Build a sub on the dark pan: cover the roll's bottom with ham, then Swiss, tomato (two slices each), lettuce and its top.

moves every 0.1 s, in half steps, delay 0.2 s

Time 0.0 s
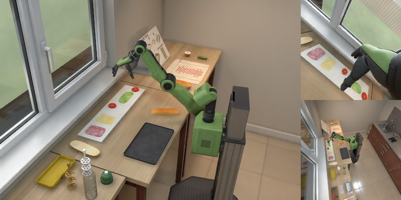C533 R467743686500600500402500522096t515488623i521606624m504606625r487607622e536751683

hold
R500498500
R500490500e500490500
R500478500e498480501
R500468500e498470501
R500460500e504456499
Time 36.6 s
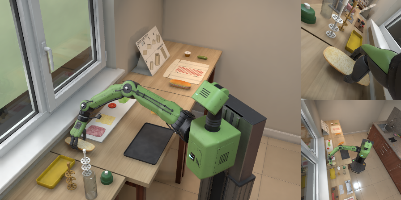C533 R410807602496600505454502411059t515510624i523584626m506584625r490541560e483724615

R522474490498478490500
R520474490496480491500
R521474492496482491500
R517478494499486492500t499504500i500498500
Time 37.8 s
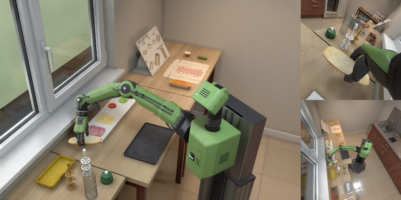C533 R418798599507600501481502402057t515511624i523583626m506583625r490541560e481722611

R502456499e500458500
R502448499e499454498
R502444499e499452498
R502446499e499452498
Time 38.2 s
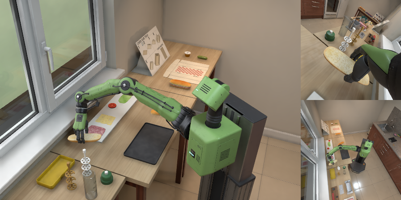C533 R418792599507600501481502402056t515512624i523583626m506583625r490541560e480716611

R502448499e499452498
R502452499e499454498
R502450499e499454498
R502452499e499454498
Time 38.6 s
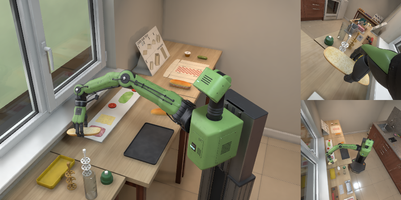C533 R418780599508600500481502402056t515512624i523583626m506583625r490541560e480705611

R502452499e500454500
R502454499e500454500
R502450499e499454498
R502452499e499454498
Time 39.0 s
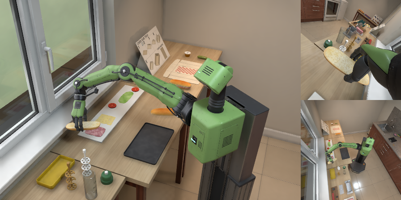C533 R418770599508600501481502402056t515512624i523583626m506583625r490541560e480695611

R502452499e499454498
R502450499e500454500
R502452499e500454500
R502452499e500454500
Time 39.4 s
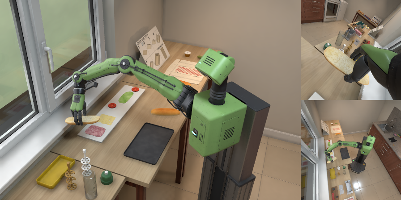C533 R418761599508600501481502402056t515512624i523583626m506583625r490541560e480686611

R502454499e500454500
R502458499e500456500
R502468499e500460500
R502480499e500476500
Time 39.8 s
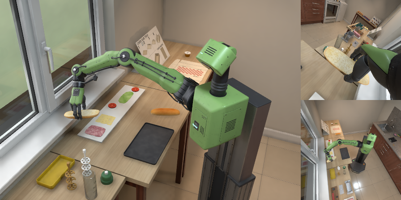C533 R418752599508600501481502402056t515512624i523583626m506583625r490541560e480676611

hold
hold
hold
hold
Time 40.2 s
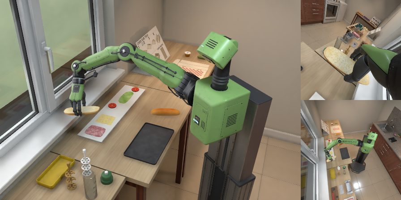C533 R418746599507600501481502402056t515512624i523583626m506583625r490541560e481670611

hold
hold
B500500507
B500500520
R499498496 B500500535
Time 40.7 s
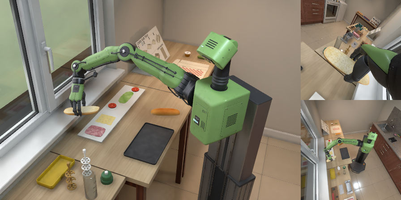C533 R418746599507600501481502402056t515512624i523583626m506583625r490541560e481670611

B500500548
B500500560
R500498496 B500500569
R500498496 B500500574
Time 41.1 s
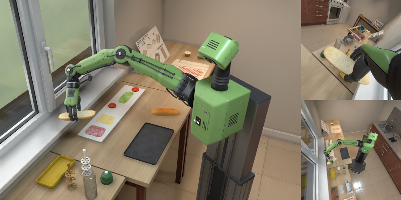C533 R413746584507600501489502401056t515512624i523583626m506583625r490541560e474670602

B500500577
B500500578
B500500575
B500500569
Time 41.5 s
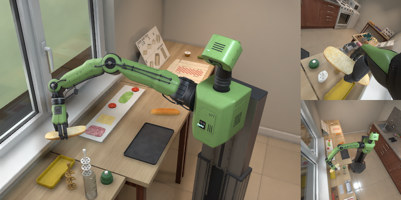C533 R408746552507600503507502400056t515512624i523583626m506583625r490541560e463670577

B500500561
B500500549
R501500504 B500500536
R500500504 B500500522
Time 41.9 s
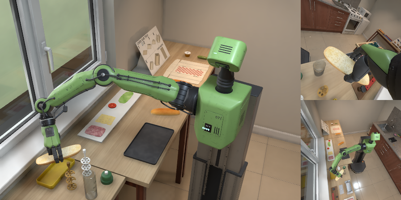C533 R408746513506600504528502404056t515512624i523583626m506583625r490541560e458670551

B498500509
R500498504 B489500501
R500498506 B474500499
B459500499
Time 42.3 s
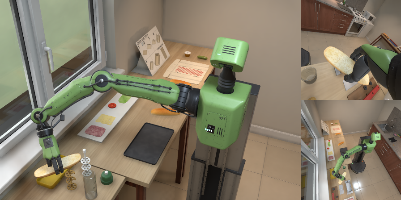C533 R411746497506600505537503407056t515512624i523583626m506583625r490541560e457670542

B448500499
B443500499
B444500500
B452500500
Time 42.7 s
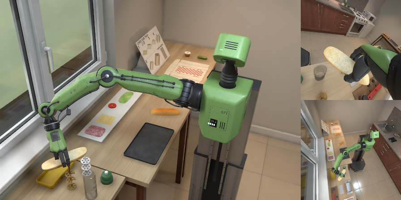C533 R416747508506600505537503407056t515512624i523583626m506583625r490541560e463670556

B464500500
B480500500
B494500497
B500500491
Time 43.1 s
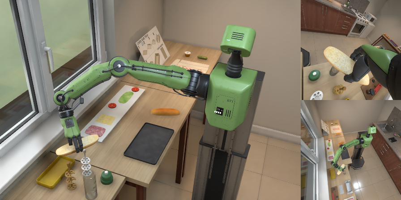C533 R427746531506600504537502407056t515512624i523583626m506583625r490541560e472670574

B501500481
B501500471
B501500461
R501498508 B500500453
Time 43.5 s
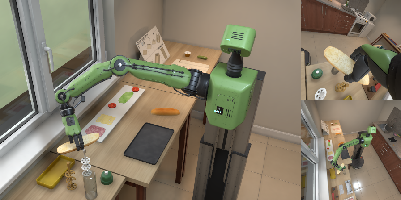C533 R426746533506600505535502407056t515512624i523583626m506583625r490541560e473670579

B499500445
R500500500 B500500438
B500500431
R501498502 B500500426
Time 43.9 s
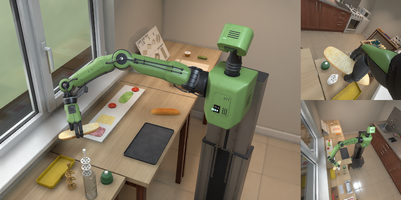C533 R423746559506600504522502403056t515512624i523583626m506583625r490541560e475670595

B500500422
B500500418
R503500501 B500500416
B500500414
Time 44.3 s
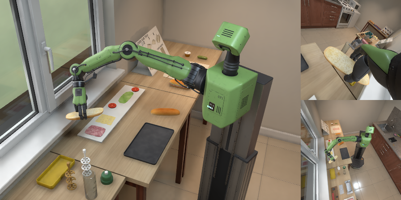C533 R424746596507600502501502400056t515512624i523583626m506583625r490541560e483670621

B500500414
B500500415
B500500417
B500500420
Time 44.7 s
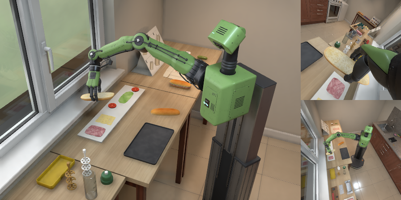C533 R436746639507600500477502403056t515512624i523583626m506583625r490541560e499670649

R499498498 B500500425
B500500431
R499498498 B500500438
R499498496 B500500445
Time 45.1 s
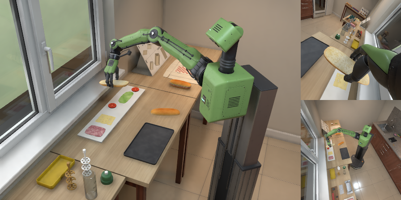C533 R457746675507600499455502411056t515512624i523583626m506583625r490541560e520670670

B500500452
B500500461
R499500496 B500500470
B500500480
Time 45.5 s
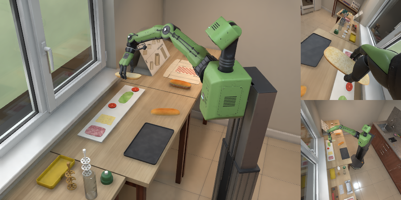C533 R476746697507600497441502419056t515512624i523583626m506583625r490541560e538670682

B500500489
R497498497
hold
hold
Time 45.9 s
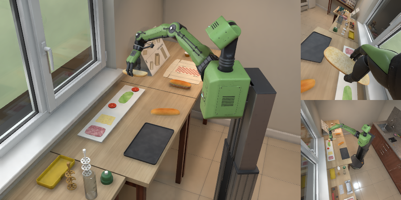C533 R485746705507600497436502423056t515512624i523583626m506583625r490541560e545670686

hold
hold
R495516476498502501500
R488534451497504499500
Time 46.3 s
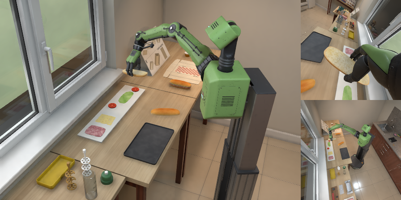C533 R484746705507600497436502423056t515512624i523583626m506583625r490541560e545670686

R484548429497506499500
R484552418498508501500
R487552413499512503500
R490552412500516504500
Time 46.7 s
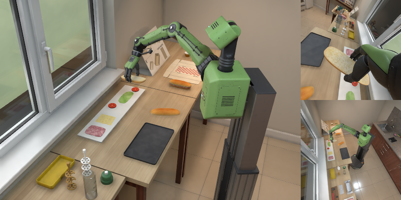C533 R482754694508600495434502425056t515512624i523583626m506583625r490541560e545669686

R495552408502518506500
R502550408503520507500
R511548410504522511500
R525548414505522513500
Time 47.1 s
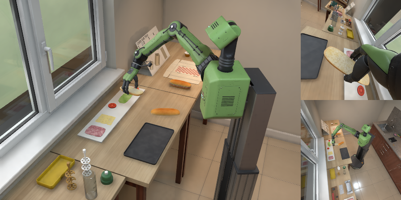C533 R480763678505600495427501432056t515512624i523583626m506583625r490541560e546668686

R543548422505522513500
R558546431506524515500
R572544441506524515500
R582542450506524515500
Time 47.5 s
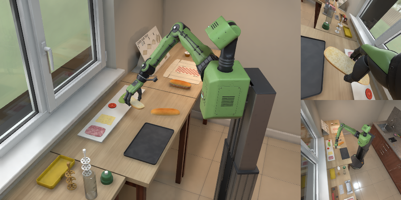C533 R484774661497600499417497444056t515512624i523583626m506583625r490541560e550671688

R585542460505524513500
R583540465505524513500
R574538470504524511500
R562536472505526509500
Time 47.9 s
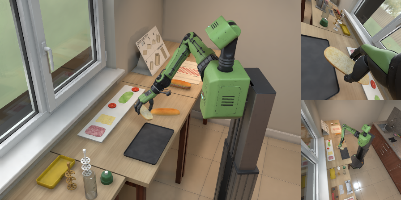C533 R500783650487599504409490459056t515512624i523583626m506583625r490541560e569688695

R548534469505526507500
R531534463502524506500
R515536456501522504500
R500540449501520502500
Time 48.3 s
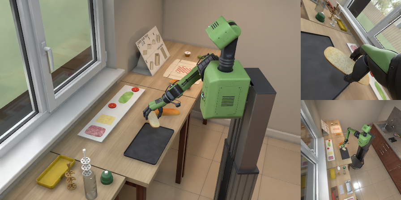C533 R514791643481598511404484478056t515512624i523583626m506583625r490541560e598718688

R489544436499518496500
R480550429496514491500
R477558427497506486500
R482566434497500482500
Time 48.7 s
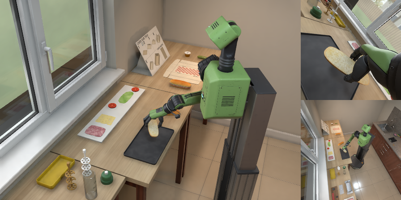C533 R514798634482597514402483490056t515512624i523583626m506583625r490541560e614749659

R487562449501496480500
R494552468504492482500
R498532484504494488500
R500514494
